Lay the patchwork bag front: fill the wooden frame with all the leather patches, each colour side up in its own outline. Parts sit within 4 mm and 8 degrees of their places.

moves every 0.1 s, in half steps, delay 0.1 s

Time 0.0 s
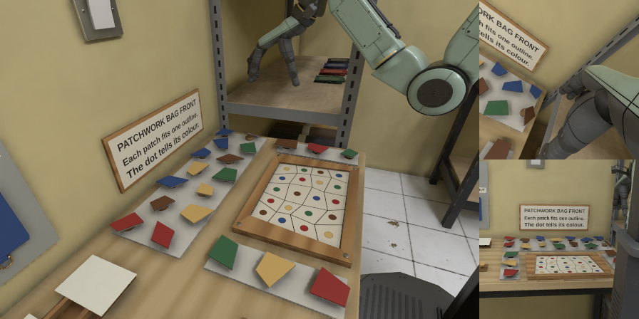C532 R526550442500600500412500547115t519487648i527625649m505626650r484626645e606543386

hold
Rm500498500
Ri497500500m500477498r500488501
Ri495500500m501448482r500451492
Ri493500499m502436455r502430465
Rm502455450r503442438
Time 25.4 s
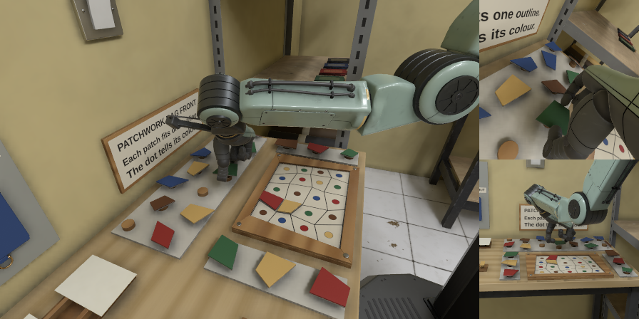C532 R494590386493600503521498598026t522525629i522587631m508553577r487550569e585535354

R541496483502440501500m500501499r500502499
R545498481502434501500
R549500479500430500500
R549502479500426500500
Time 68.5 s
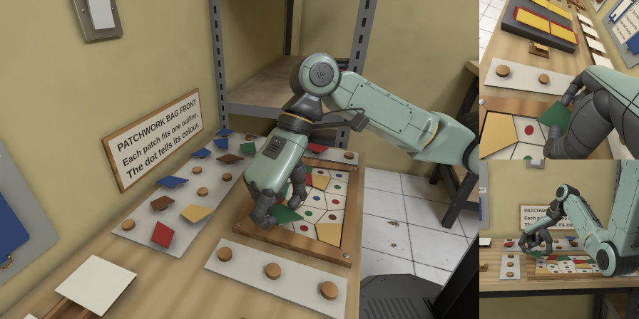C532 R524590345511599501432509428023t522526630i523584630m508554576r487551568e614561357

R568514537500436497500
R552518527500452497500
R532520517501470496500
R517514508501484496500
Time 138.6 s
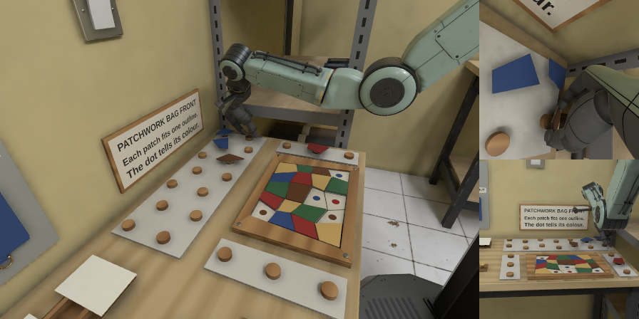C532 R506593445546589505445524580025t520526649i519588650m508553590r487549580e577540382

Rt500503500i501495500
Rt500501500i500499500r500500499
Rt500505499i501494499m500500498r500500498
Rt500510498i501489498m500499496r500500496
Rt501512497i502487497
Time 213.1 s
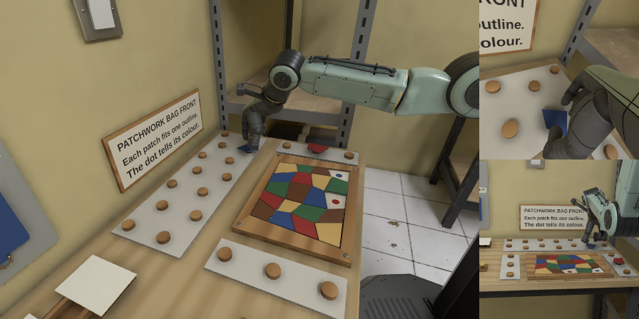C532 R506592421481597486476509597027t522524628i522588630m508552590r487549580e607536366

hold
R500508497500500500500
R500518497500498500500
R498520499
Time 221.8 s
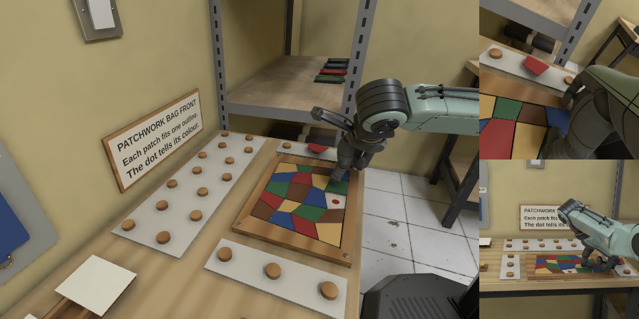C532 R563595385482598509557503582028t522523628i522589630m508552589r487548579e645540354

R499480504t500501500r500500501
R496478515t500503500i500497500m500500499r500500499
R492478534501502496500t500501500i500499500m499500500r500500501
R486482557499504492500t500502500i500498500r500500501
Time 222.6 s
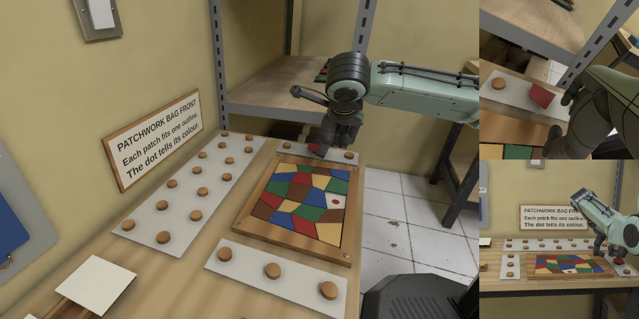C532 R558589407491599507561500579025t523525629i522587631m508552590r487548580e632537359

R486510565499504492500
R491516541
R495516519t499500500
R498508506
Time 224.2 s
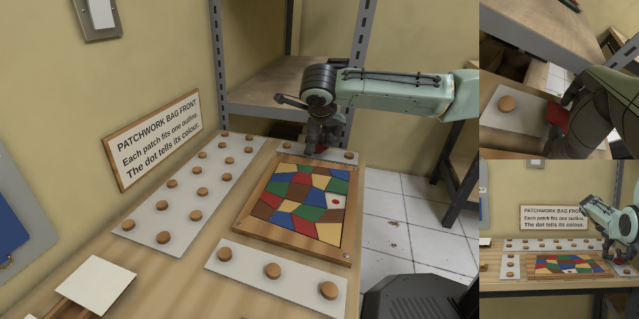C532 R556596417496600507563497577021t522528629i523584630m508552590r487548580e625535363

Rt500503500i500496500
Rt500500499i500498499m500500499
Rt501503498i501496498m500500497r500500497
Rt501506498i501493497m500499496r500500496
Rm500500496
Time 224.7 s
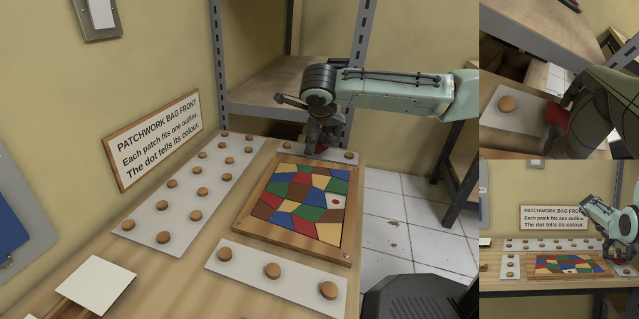C532 R556596417496600507563497577020t523529629i523583630m508552587r487548577e625535363

R501498498t500507498i501492497m500500496r500500496
R501494498m500500496
R500490500m500500496r500500497
R500484500m500500496r500501497
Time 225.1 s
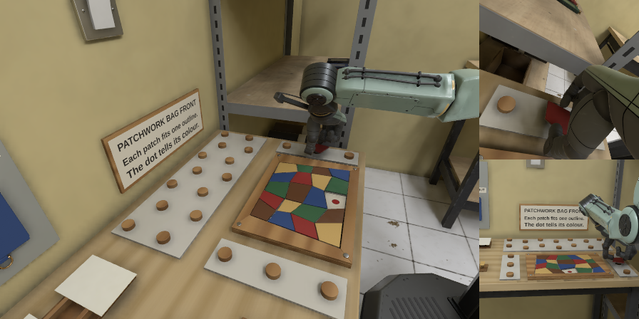C532 R556594417496600507563497577020t523529629i523583630m508552582r487548573e625535363

R500482497500496500500
R500484490500488500500m500500496r500501497
R500488474500472500500
R499490456500454500500m500501498r500501497
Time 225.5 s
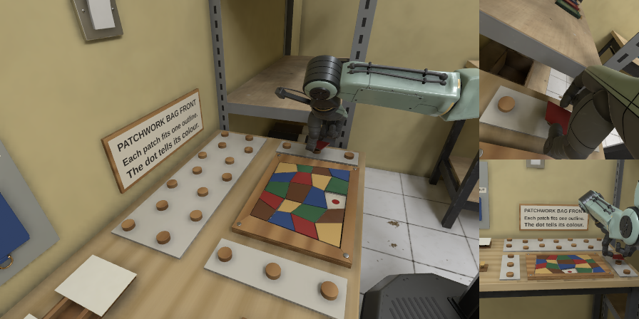C532 R556591413495600506551497586020t523529629i523583630m508552577r487550569e629536361

R497492442499440502500
R496496434499432502500m500502499r500502498
R495498431500428500500
R495498431500428500500
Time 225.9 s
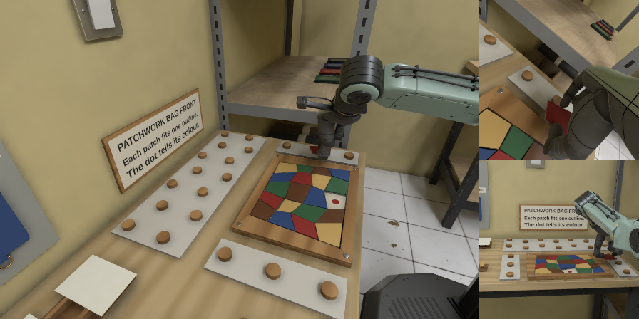C532 R555590400493600503508497600021t523529629i523583630m508554576r487552567e646540356

R495500431499428502500
R495504431499426502500
R496504429499426502500
R495506428498426503500
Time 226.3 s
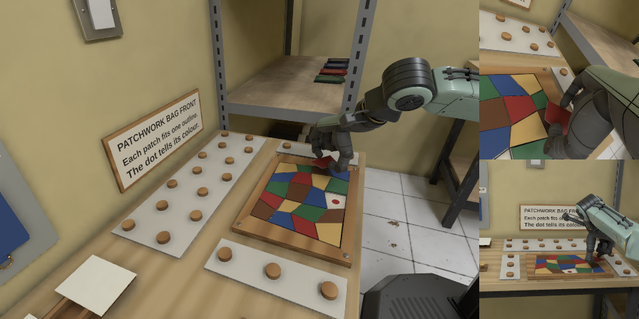C532 R554590384493600499454497589021t523529629i523583630m508554576r487552567e661540354

R494508430498428503500
R494508430497428500500
R494510432497430500500
R493512437497434500500
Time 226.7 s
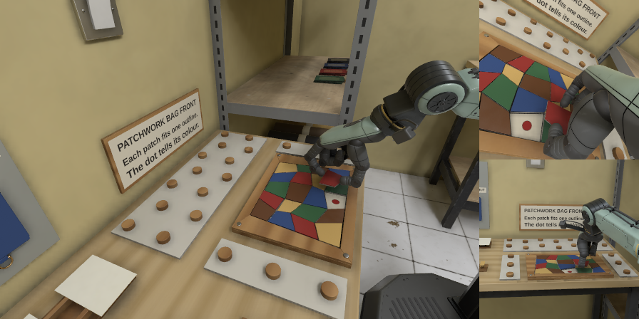C532 R553592369495600495415498552021t523529629i523583630m508554576r487552567e670540353

R496514449497446500500
R497514468496466502500
R498512483496482502500
hold
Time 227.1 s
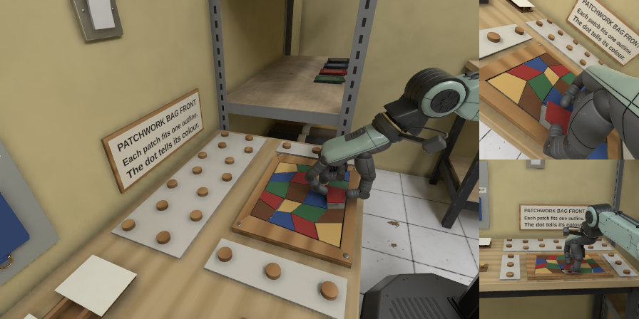C532 R552595361496600493403498525021t523529629i523583630m508554576r487552567e671539353

hold
hold
R500504497498500499500
R500506497498498499500
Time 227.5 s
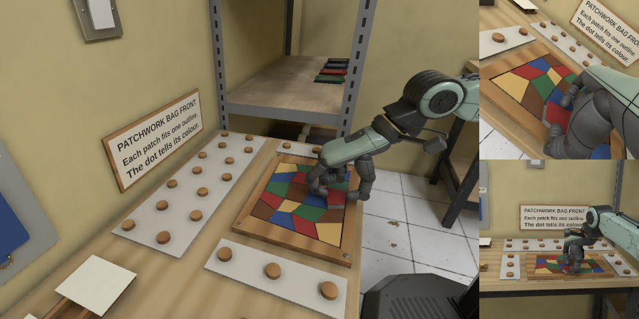C532 R552595361496600492403498525021t523529629i523583630m508554576r487552567e670539353

R498506499
R500506500
hold
hold
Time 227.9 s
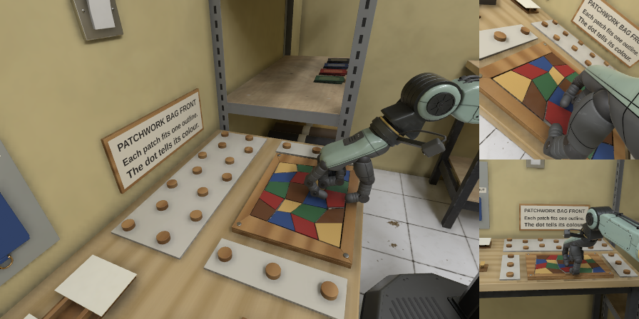C532 R552596360496600492403498524021t523529629i523583630m508554576r487552567e670540353

hold
R500500500501500498500t500504499i501496499
Rt500501500i500499500
Rt500499500i500501500
hold
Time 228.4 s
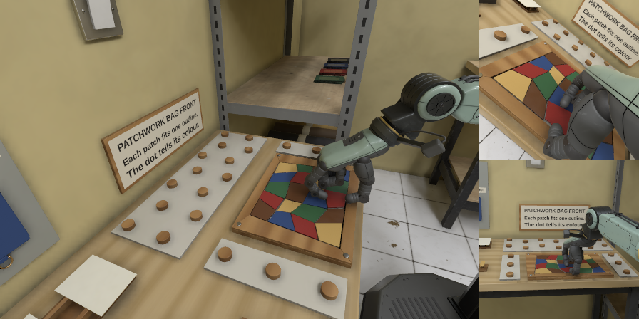C532 R552596360497600492403499524021t523528629i523583630m508554576r487552567e670540353

Rt500498500i500502500
Rt499496500i499505500m500499505r500498505
Rm500499507r500498506
Rm500500507r500499506
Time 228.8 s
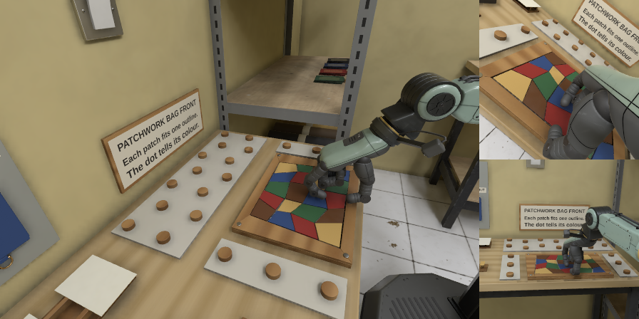C532 R552596360497600492403499524027t522524629i522588630m508553581r487550572e670540353

Rm500500507r500499507
Rm500499506r500499506
R500498500m500499505
R500494500r500499502
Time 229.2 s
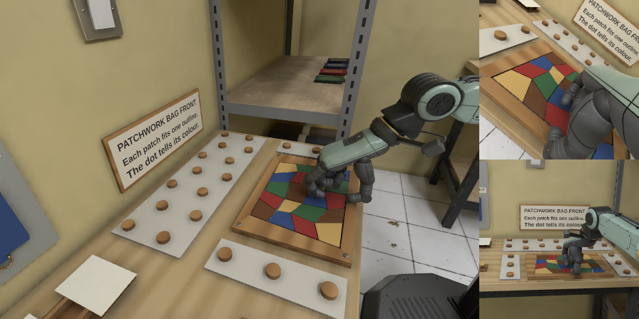C532 R552596360497600492403499524027t522524629i522588630m508553588r487549579e670540353

R500488500
R500482500
R502478504
R504474508500498500500
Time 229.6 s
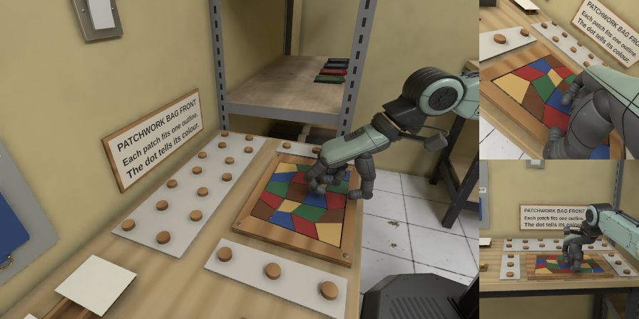C532 R553592361497600492403499524027t522524629i522588630m508553589r487548579e670540353

R509456517503496500500t499497502i499503502
R518430529504494501500t497494508i498506508
R525416540506492499500t497491513i498508512
R527416546507490498500t499491515i499507515
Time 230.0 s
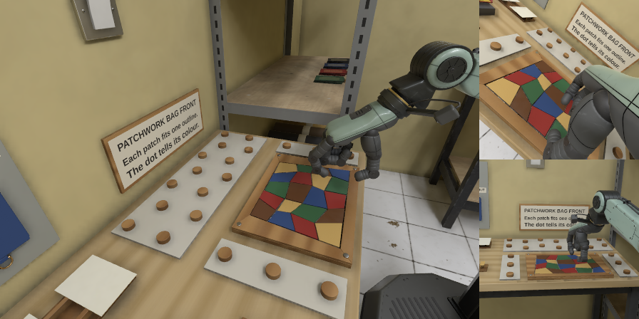C532 R556579367497600495402498520037t519518637i520595639m508553589r487548579e671539351

R527426546506490499500t502492511i500508511
R524444544506490499500i500505506
R519464535506492499500t501498502
R513482523504496498500t501499500
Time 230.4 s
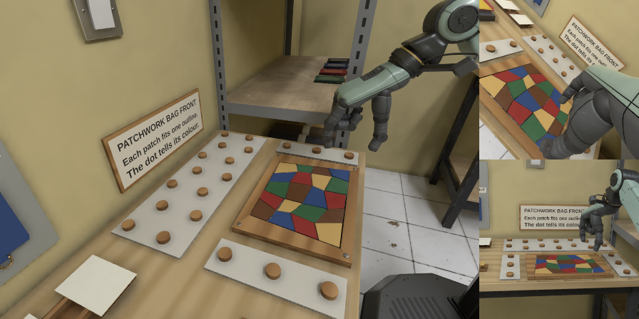C532 R561566376497600499401497513049t521510649i520603650m508553589r487548579e669540349

R507494510503498500500t501499500
R502500504t499499500
Rt498500500
Rt498500500
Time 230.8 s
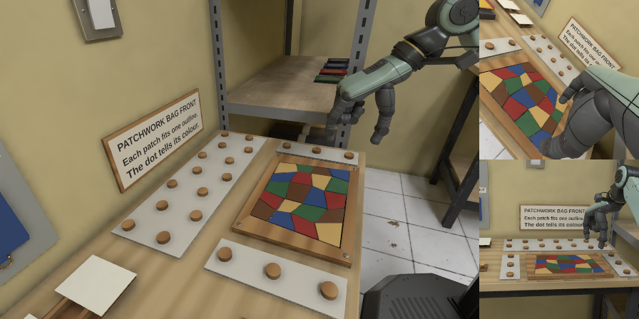C532 R562565377497600500401497512050t520509649i520603650m508553589r487548579e670539349

hold
hold
hold
hold
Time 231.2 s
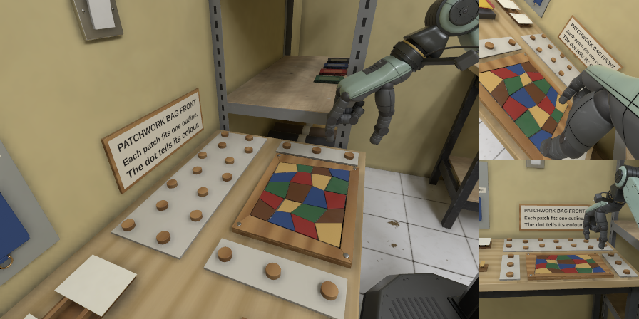C532 R562565377497600500401497512050t520509649i520603650m508553589r487548579e670539349

hold
hold
hold
hold
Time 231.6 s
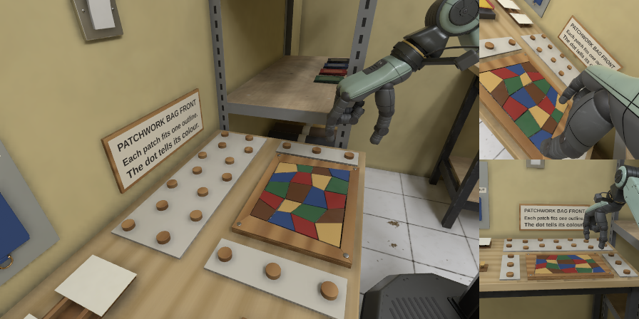C532 R562565377497600500401497512050t520509649i520603650m508553589r487548579e670539349

done
